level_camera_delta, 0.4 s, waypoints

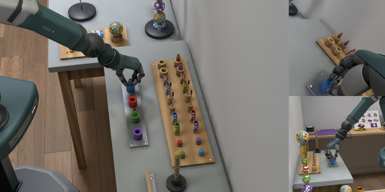R -79 1166 1165, 0 100 0, 95 0 30, 13, tips 15 32 124, 24 59 125, 7 62 126. Base. Camera 1210, -2 73 68, 100 2 0

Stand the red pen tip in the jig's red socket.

R500480500500500500507t500497500i500506500m500503500 B499500500
